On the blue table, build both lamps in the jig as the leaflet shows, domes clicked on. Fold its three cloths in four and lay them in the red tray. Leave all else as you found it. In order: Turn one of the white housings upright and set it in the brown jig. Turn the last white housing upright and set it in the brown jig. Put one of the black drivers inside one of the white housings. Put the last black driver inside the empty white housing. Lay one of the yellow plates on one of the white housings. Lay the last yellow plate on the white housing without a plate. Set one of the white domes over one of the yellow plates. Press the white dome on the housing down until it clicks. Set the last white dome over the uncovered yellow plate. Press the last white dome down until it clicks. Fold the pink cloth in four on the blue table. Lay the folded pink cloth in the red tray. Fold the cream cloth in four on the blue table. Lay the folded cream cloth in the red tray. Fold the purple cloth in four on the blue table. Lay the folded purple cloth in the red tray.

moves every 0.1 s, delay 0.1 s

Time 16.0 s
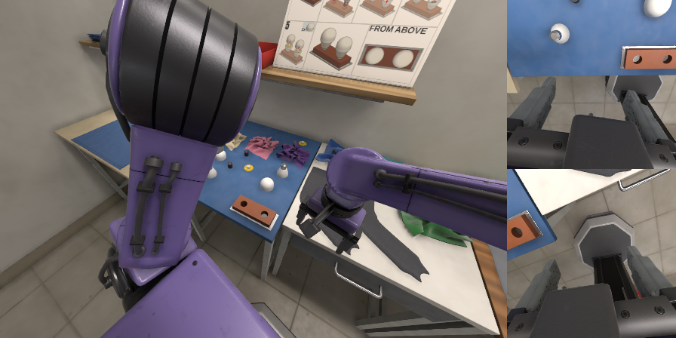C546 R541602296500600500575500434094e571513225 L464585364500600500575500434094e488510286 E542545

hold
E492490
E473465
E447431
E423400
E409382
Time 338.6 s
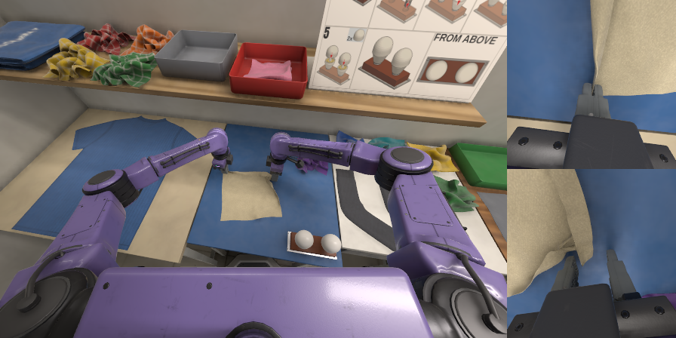C558 R525670351500600500519500598038e588584305 L467671356500600500481500402002e409599297 E500557

R500500500500500500497
hold
R500499500500500500497
hold
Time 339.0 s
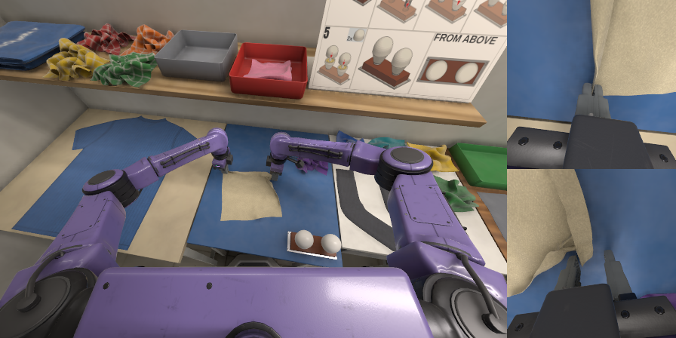C558 R525670351500600500519500598032e588584305 L466671356500600500481500402002e409599297 E500557

R500499500500500500497
R500500500
R500500500500500500497
hold
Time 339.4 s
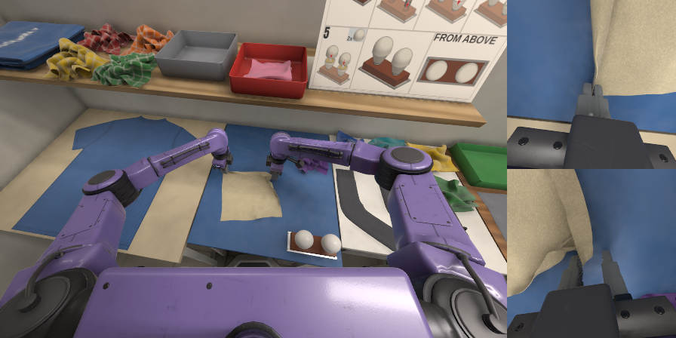C558 R525670351500600500519500598026e588584305 L467671356500600500481500402002e409599297 E500557

R500500500500500500497
hold
R500500500500500500497
hold
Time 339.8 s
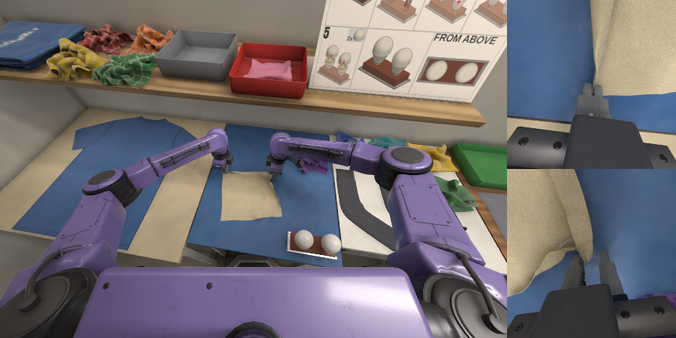C558 R525670351500600500519500598020e588584305 L467671356500600500481500402002e409599297 E500557

R500500499500500500497
hold
R500500500500500500497
hold
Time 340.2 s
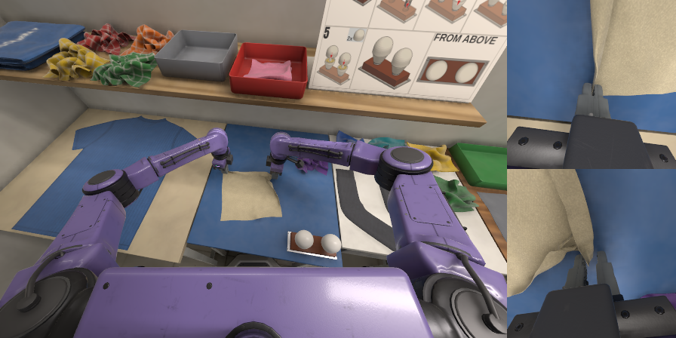C558 R525670350500600500519500598014e588584305 L467671356500600500481500402002e409599297 E500557

R500500500500500500497
hold
R500500499500500500497
hold
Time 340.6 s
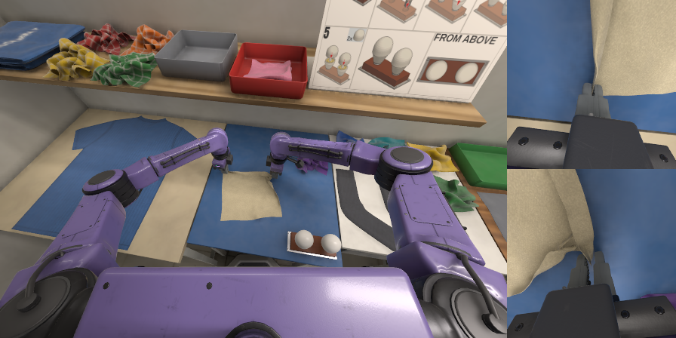C558 R525670350500600500519500598007e588584305 L467671356500600500481500402002e409599297 E500557

R500499500500500500497
hold
hold
R500500500
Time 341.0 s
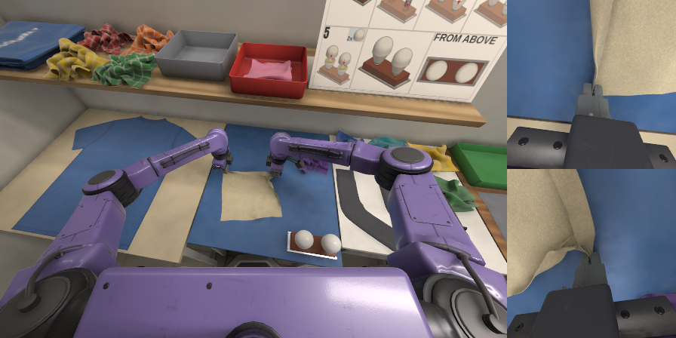C558 R525670351500600500519500598002e588584305 L467671356500600500481500402002e409599297 E500557

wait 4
R500499502500499500500
R501498504500497500500
R501496508500495500500
R502495510500493500500
R502495511501492500500
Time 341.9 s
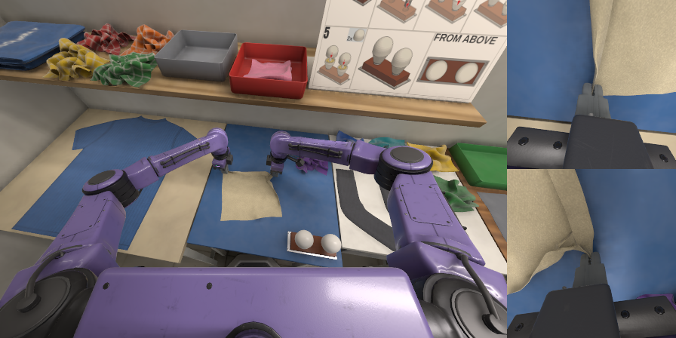C558 R525669352500600500515500599002e587584305 L466671356500600500481500402002e409599297 E500557

R502495511501491500500
R501496512500491500500
R501497514500491500500
R500498515500492500500
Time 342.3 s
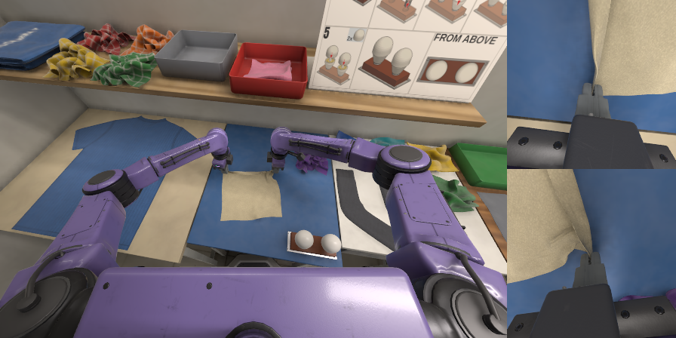C558 R526668357500600500504500600002e586584306 L466671356500600500481500402002e409599297 E500557

R500498515500492500500
R500498513500493500500e493504501
R500499510500494500500e495505500
R500500506
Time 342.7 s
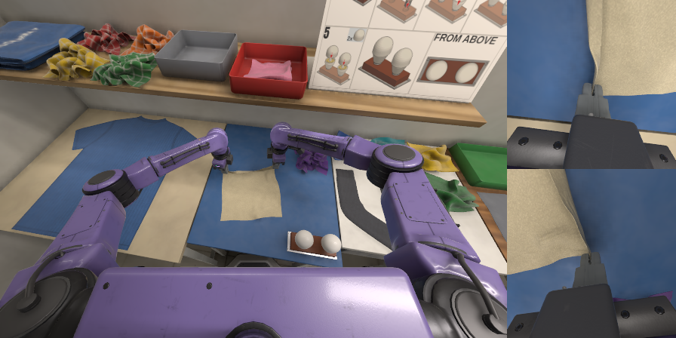C558 R526667361500600500496500600002e583584306 L467671356500600500481500402002e409599297 E500557

hold
hold
hold
R500497496 L500497498500499500500
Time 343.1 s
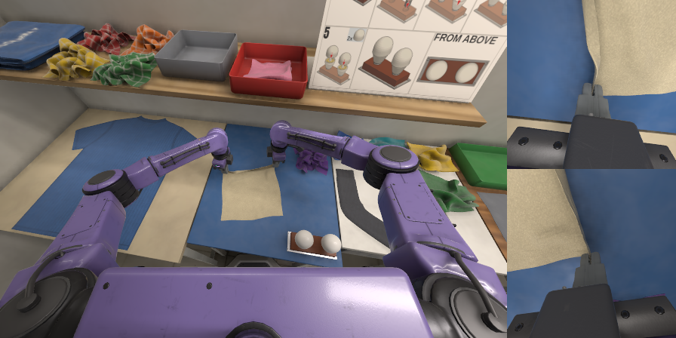C558 R526667363500600500493500600002e582585306 L467671356500600500481500402002e409599297 E500557

R501495493 L500493495500498500500
R501491487 L501487490500496500500
R501489482 L501483486500495500500e489495496
R501486476500499500500 L501480481500493500500e487494495
